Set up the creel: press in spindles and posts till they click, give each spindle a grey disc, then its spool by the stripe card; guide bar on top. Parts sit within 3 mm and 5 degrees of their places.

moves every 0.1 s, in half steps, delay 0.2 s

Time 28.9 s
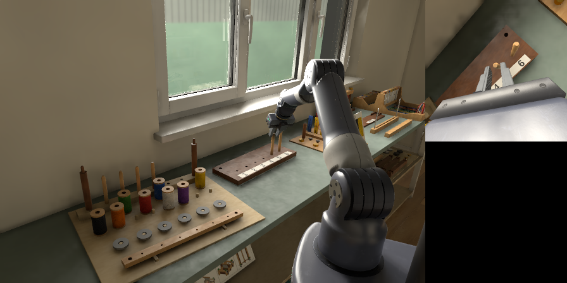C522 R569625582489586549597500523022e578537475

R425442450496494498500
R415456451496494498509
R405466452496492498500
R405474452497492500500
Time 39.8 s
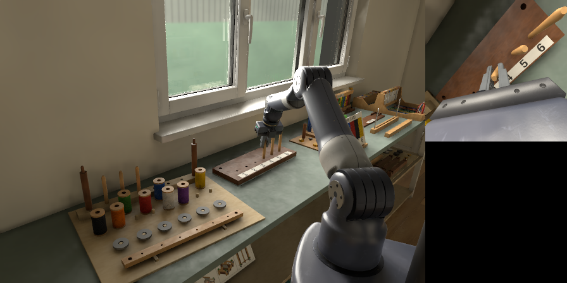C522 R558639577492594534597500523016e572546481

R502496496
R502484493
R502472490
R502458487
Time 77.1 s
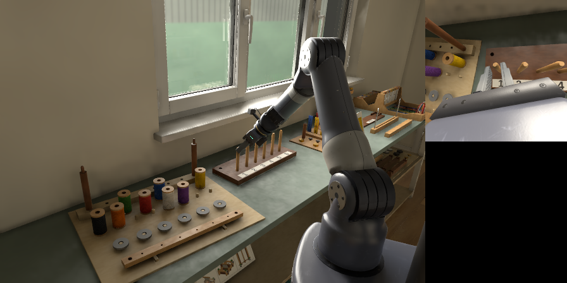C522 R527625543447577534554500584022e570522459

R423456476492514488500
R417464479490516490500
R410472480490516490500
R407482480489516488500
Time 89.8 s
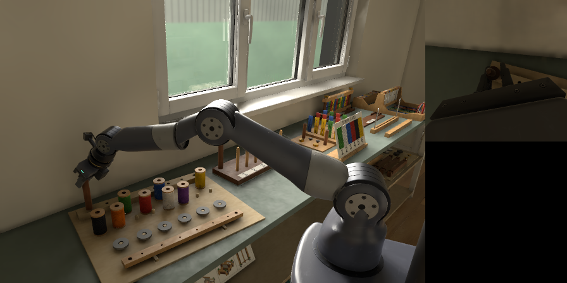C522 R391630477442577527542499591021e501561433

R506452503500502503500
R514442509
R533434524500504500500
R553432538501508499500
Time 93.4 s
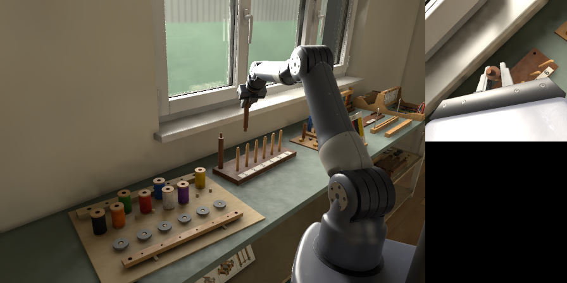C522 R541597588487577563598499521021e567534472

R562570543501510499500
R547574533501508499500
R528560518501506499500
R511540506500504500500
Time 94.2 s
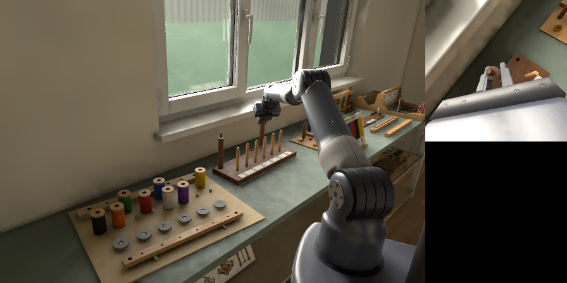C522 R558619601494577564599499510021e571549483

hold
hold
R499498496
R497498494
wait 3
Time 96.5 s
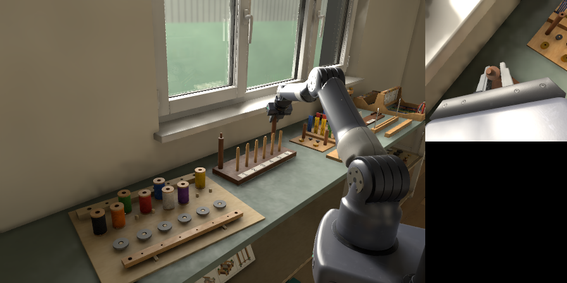C522 R576623617495577564599499510021e589550500

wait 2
R500500497
R500502497
R500504497
R500506497
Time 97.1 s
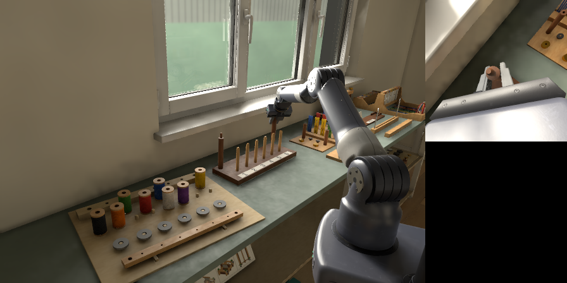C522 R576624617495577564599499510021e589551501

R500508497
R500510497
R500516497
R500524497
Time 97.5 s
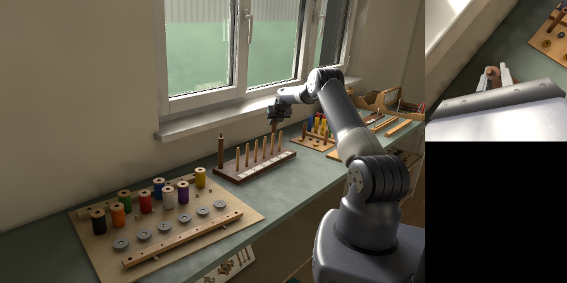C522 R576626617495577564599499510021e588551501

R499530499
R500526500501500501500
R500528497
R502526496
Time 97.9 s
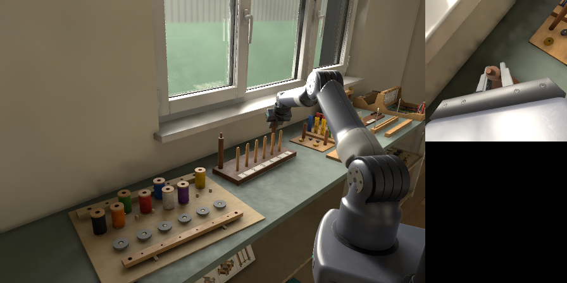C522 R575630617495576565599498510021e588553502

R499510496
R499498496
R499494496
hold
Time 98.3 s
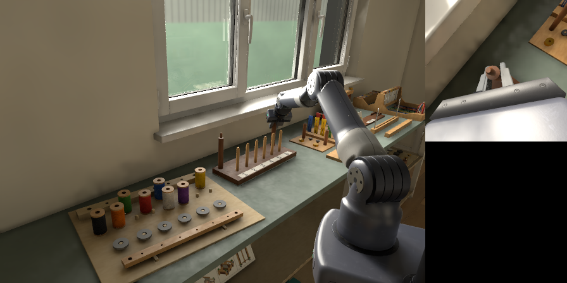C522 R576630618494575565599499510021e589553502

hold
R499496496499500499510
R499498496
hold
R499494496
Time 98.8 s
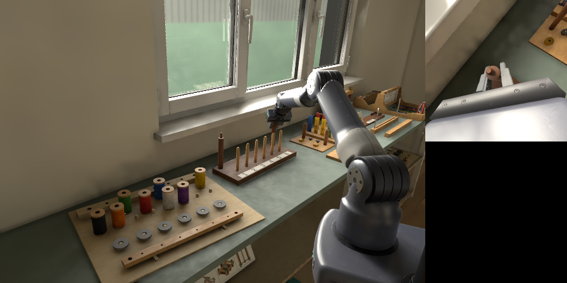C522 R576630617495576565599499510029e588553502

R500484489
R502472482
R502464476
R501458469
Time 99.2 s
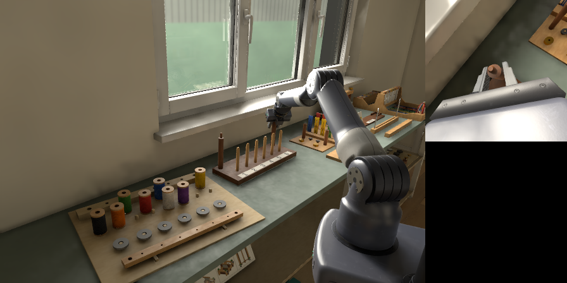C522 R575628616495576564599499510031e588550500

R493462452
R485470434
R473480416500502500500
R465488401499504501500
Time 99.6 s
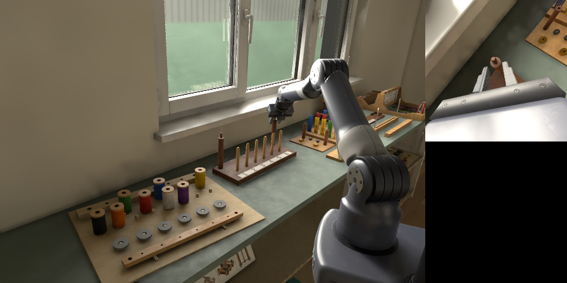C522 R574620608495576564599499510031e588538492

R460494395499506501500
R457498395500506500528
R455502399499506499500
R454504398497506500500
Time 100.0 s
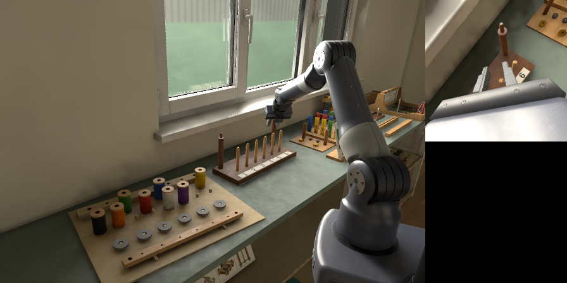C522 R567618587497576564600499506031e584525479

R454504401499506501500
R451506401499506501500
R450508402497506500500
R450510402497508500500
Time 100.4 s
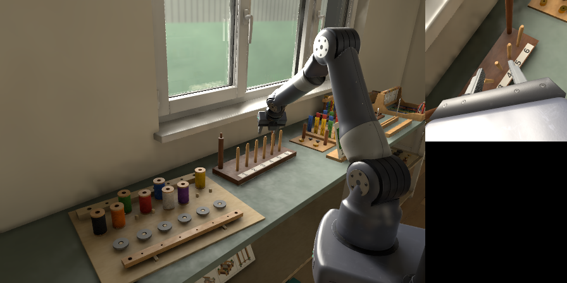C522 R556619565499577564600499502059e579517467

R449512405499508501500
R448512403499508501500
R447514405497508500500
R444516405499506501500
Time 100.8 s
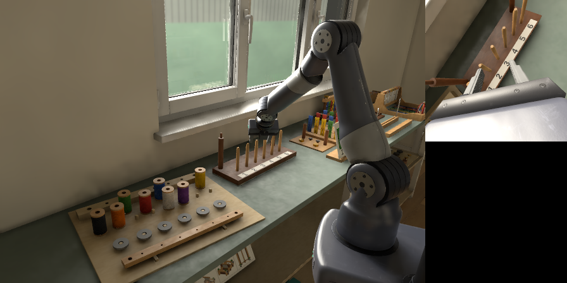C522 R545621544503577564600499497059e574514457

R444518408500506500500
R442518409499506499500
R441522410497506500500
R441526410499506501500
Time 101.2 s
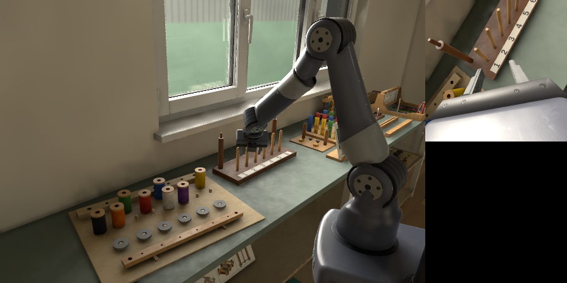C522 R532624523506577563600499492059e566513449

R439528414499506501500
R439532417499506501500
R439540420497504500500
R442550426497504500500
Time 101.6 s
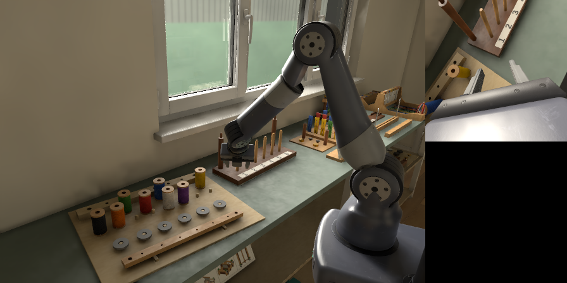C522 R518630504509578562599499487059e555517443

R454558445
R470560465499502501500
R486552483
R497538494
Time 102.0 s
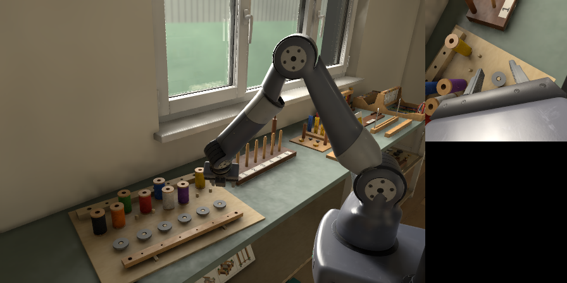C522 R506642490511578561599499485059e542525439

R500520500
hold
hold
hold
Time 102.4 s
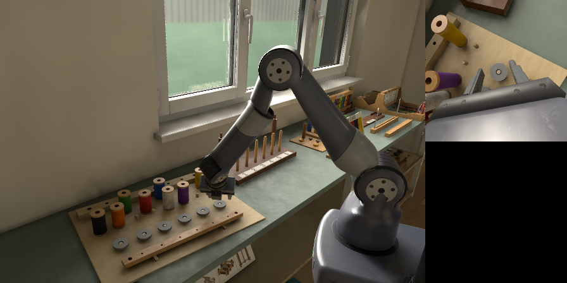C522 R505649488511578561599499484059e538529440

hold
R503500500
R503500503
R503500503
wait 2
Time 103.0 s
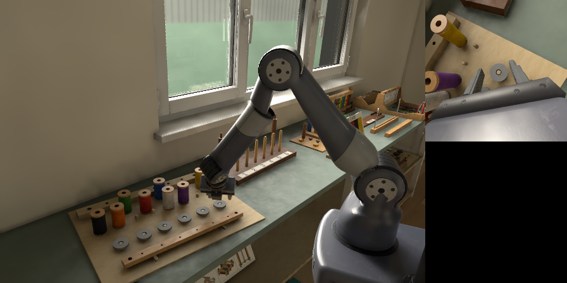C522 R505649489510579561599499484059e538529440

R503512500
R503526500
R500530500
R500526500500500500475
R501516499
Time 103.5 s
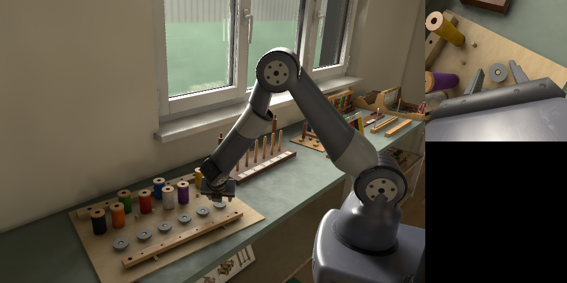C522 R506653489511579561599499484059e535532441

R503506500
hold
R501500501500500500490
R500500500500500500490
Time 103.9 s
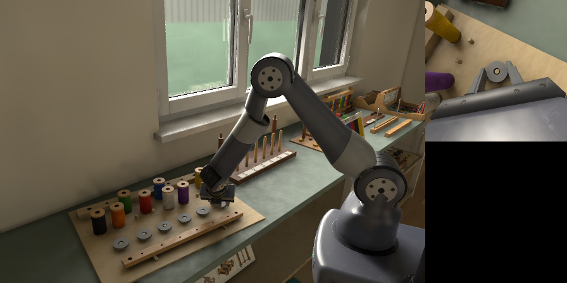C522 R505656489511579561599499484045e534533441

R500498500
R503488500
R504472502
R504452507
R508434517
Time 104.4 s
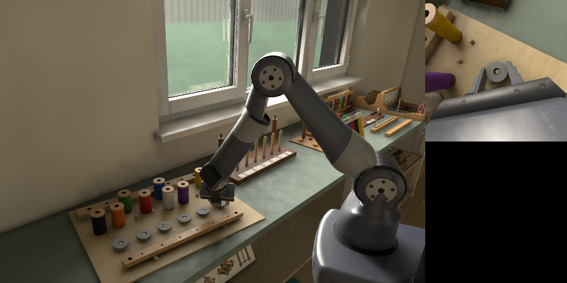C522 R505653489511579561599499484045e536532441

R514424539
R522424559
R526432572
R528438580
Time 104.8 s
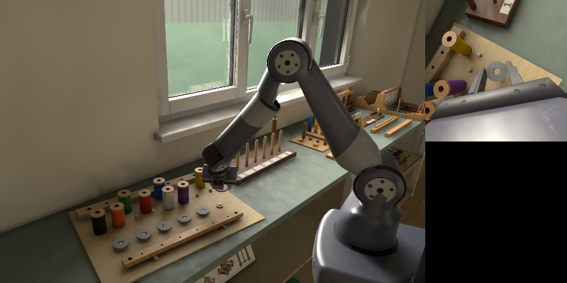C522 R508638496511579561599499484045e547522442

R530446584
R532452587
R532456590
R532460590
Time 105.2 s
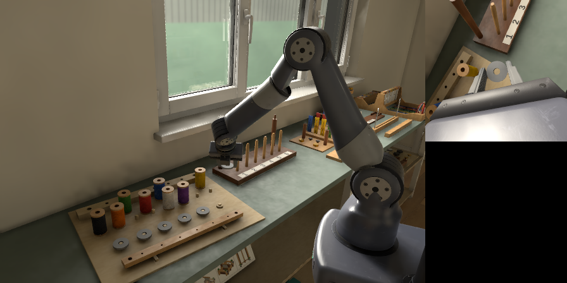C522 R515626515511579561599499484045e557518448

R532466593
R534472595
R530484584
R527494573
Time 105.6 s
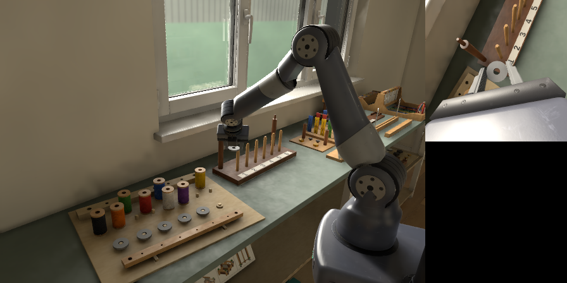C522 R522619535511579560599499484045e562518455

R518510549
R509522527
R504528510
R501524501
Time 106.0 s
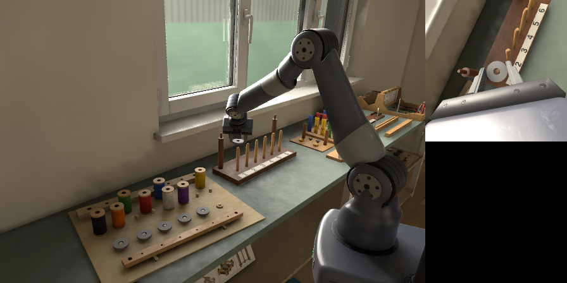C522 R526621547511579561599499484045e563521462

R500514497
hold
hold
hold
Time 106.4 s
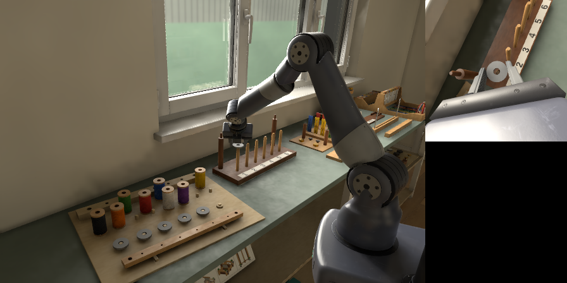C522 R526624547511579561599499484045e562522463

R503508497
R502518496
R500534497
R501548499
R503566500
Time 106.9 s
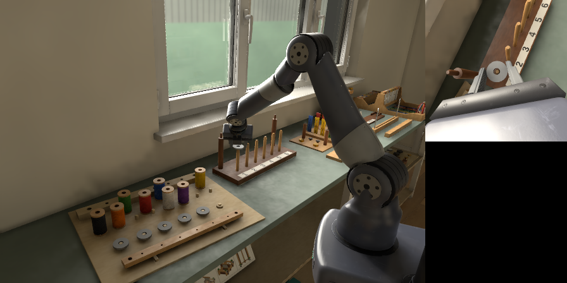C522 R526627546511579561599499484045e560524465

R500578500
R500578500
R500566500
R501544499
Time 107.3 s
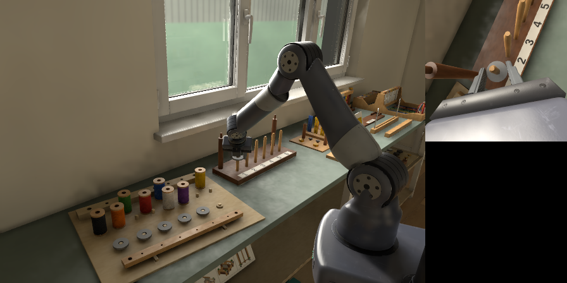C522 R526642547511579561599499484045e554532471

R501524499500500500510
R501510499500500500506
R501504499
hold
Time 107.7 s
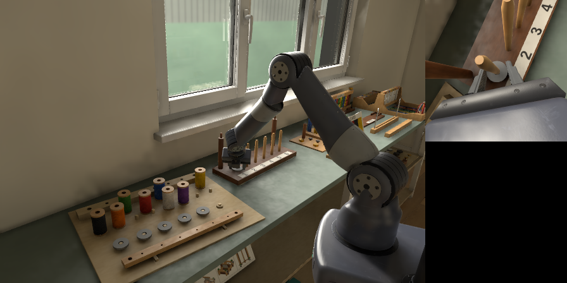C522 R526651547511579561599498484051e552536474

hold
hold
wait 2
R499484490
R498468480
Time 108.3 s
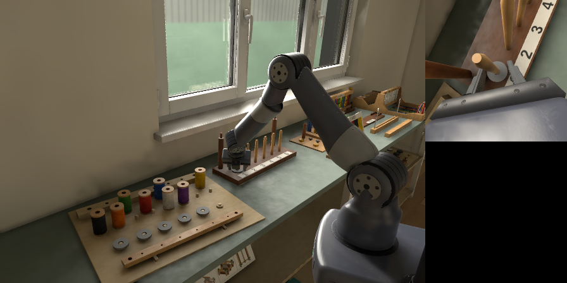C522 R526651547511579561599499484051e552536474

R498456474
R498454472
R494452462493504501500
R492454453486512502500
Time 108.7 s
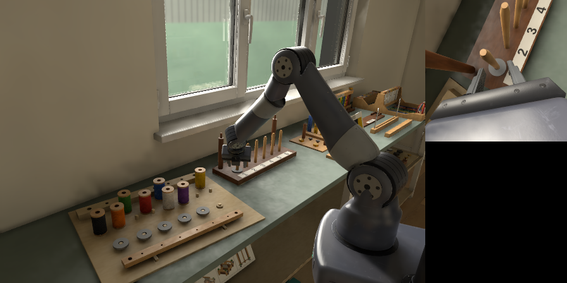C522 R525643542511579561599499484051e554530468

R485462446480518505500
R478470436476522506508
R475480433473522509500
R474490437471524510500
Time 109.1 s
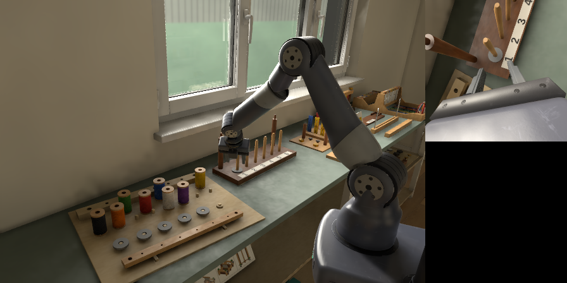C522 R522635530515587548596499472056e556524461

R474496443471524510500
R474500445474524510500
R474502445474524513500
R474502445475522515500
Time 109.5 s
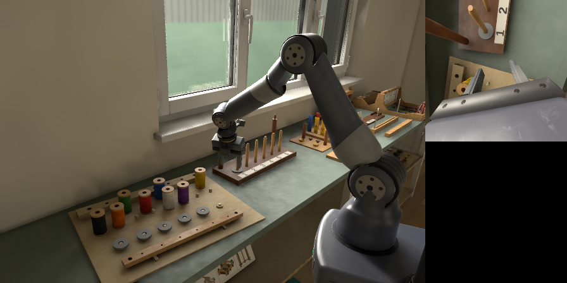C522 R515634516514595526590499456059e556523458

R473502448475522515500
R473504448477524516500
R472508450475524518500
R471508448477524519500
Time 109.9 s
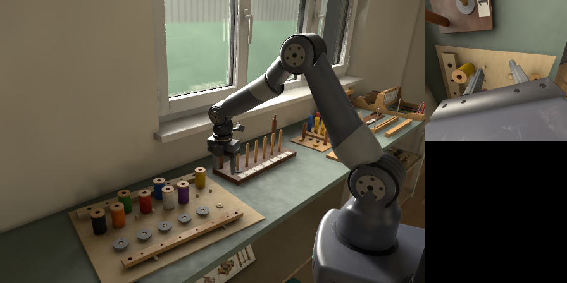C522 R509634505505600507581500441059e556523458

R469508449480524519500
R468508448481522521500
R468510448479522522500
R466512447481524523500
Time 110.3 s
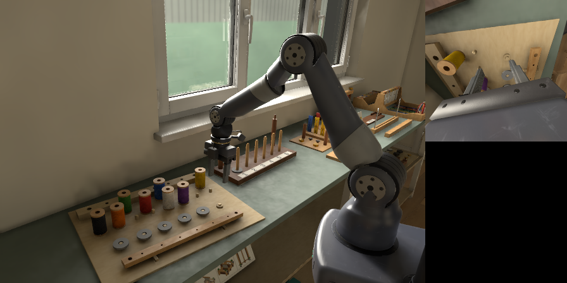C522 R502637493491599491569500428059e556522457

R464518444482524522500
R462522442484522524500
R466532449487520521500
R473538459489516518500
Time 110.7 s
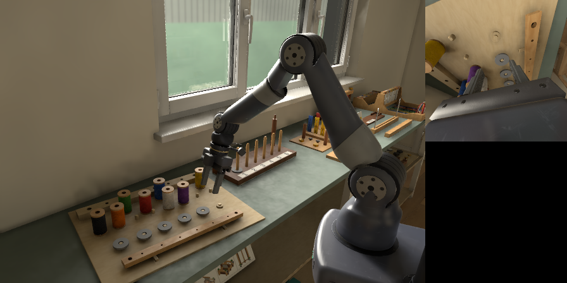C522 R493641481471594481555500417059e554523456

R485538475494510511500
R495532491497504506500
R501518499
hold
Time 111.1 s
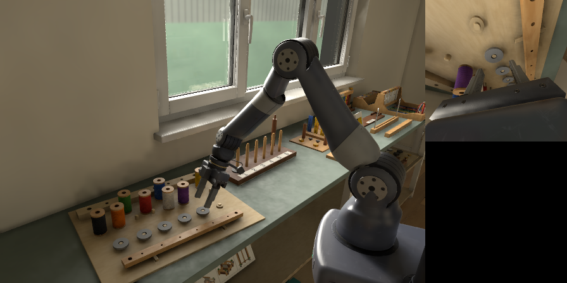C522 R489649476462590479548500412059e550527458

hold
hold
R500514500
R500526500
R500530500
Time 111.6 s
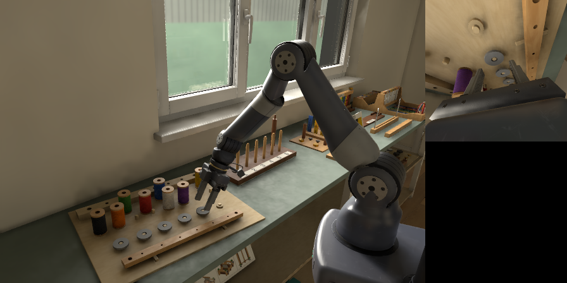C522 R489650476461590479548500412059e549528459

R501526499500500500475
R501516499
R501506499
hold
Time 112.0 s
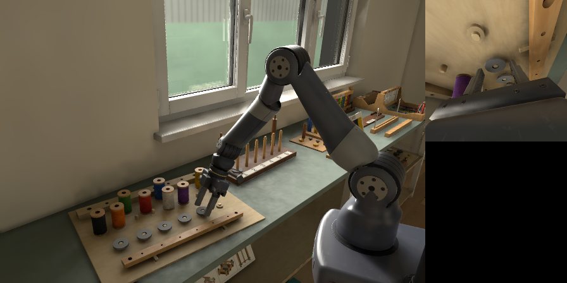C522 R489656476462590479548500412051e546531461

R503500500500500500490
R503500500500500500490
R501498501500500500490
R500486500
R501470501500502500500
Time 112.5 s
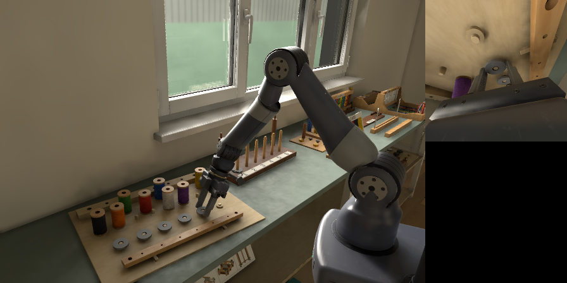C522 R489656476462590479548500412045e546531461

R508450509500508500500
R515434522500516500500
R524426543500524500500
R535430563500530500500
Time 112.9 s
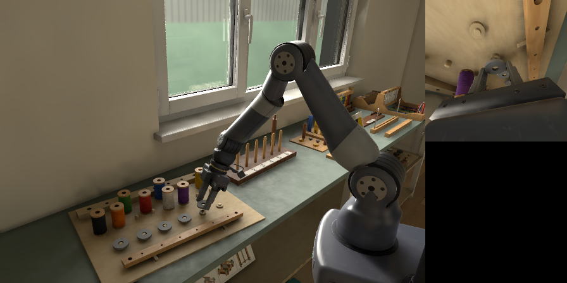C522 R490646478460590482542500409045e552525458

R541440574500534500500
R543452575500536500500
R541460574500538500500
R540464572500538500500
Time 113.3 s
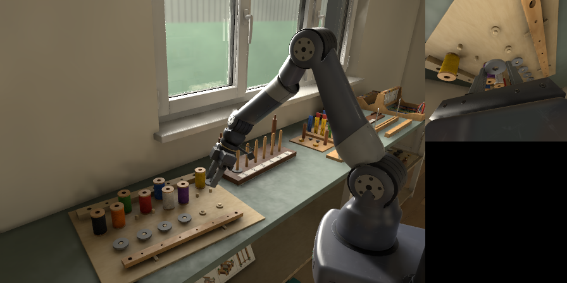C522 R499633493457590492519500402045e564518457

R539468571501536499500
R540472569503536500500
R541474571501538501500
R541476571500538500500
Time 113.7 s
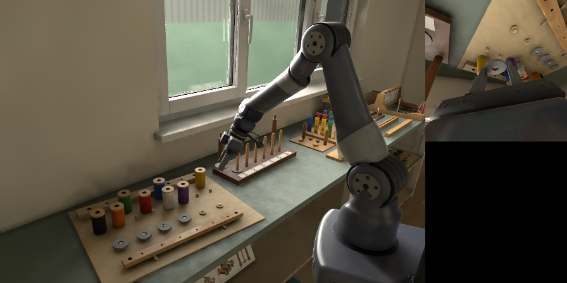C522 R507626509456590504490500400045e570515458

R540478572500536500500
R540480572501536499500
R544480574501538499500
R547482577500538500500
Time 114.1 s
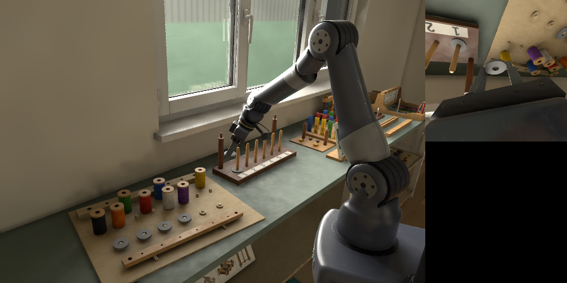C522 R516622525459590516463500407045e575515460

R550484582500536500500
R554486590501536499500
R554492587501532499500
R548502578500526500500
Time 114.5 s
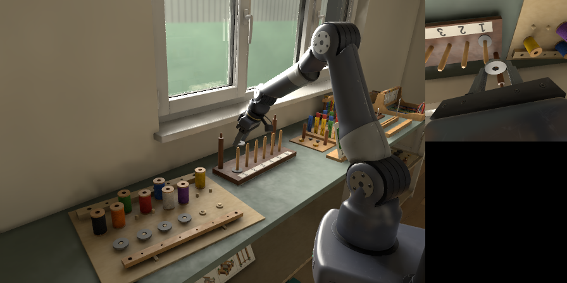C522 R527618543466590527439500421045e578517465

R533514556500518500500
R519524532503512500500
R508528512
R504524502
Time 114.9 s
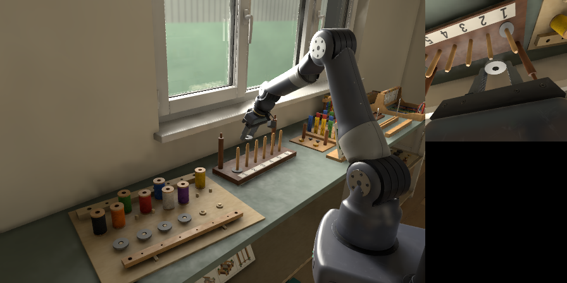C522 R535621556470590532428500431045e579521472

R501514499
R500504497
hold
hold
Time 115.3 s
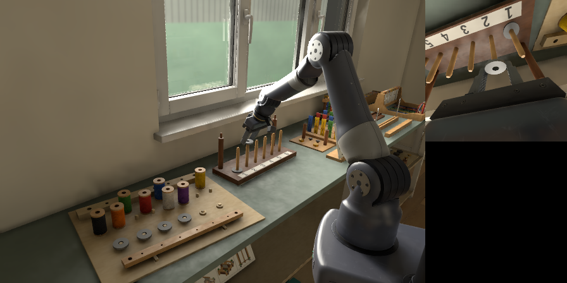C522 R536625556470590532427501431045e578522473

hold
hold
hold
R499498499
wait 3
R501508499
R503518497
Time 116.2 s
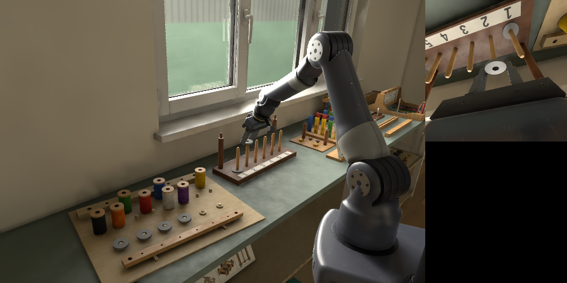C522 R535625556470590532427501431045e578522473

R503534500
R501548499
R500568500
R500578500
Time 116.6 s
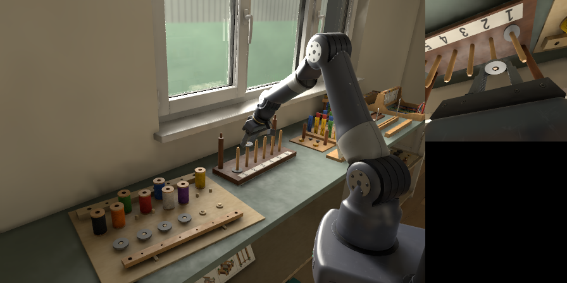C522 R536630556470590532427501431045e577525476

R501578499
R500564497
R501544499
R500524500500500500510
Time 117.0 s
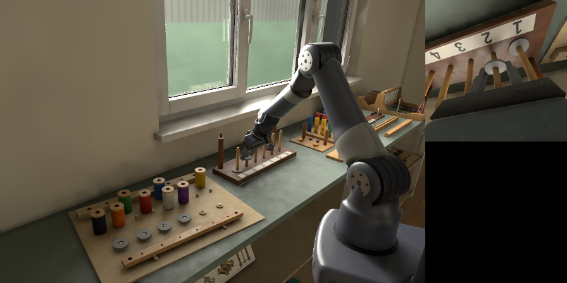C522 R536647556470590532427501431045e574533484

R500510500500500500506
hold
hold
hold
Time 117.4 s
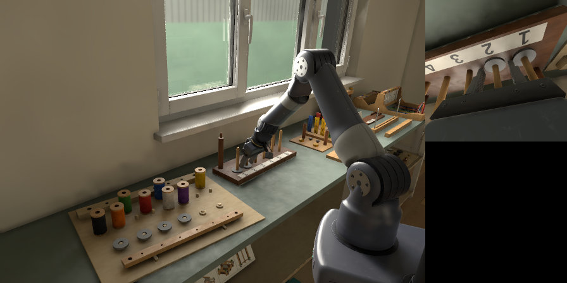C522 R535652556470590532427501431051e573535486

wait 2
R506482492
R510466488
R513454485
R515450484
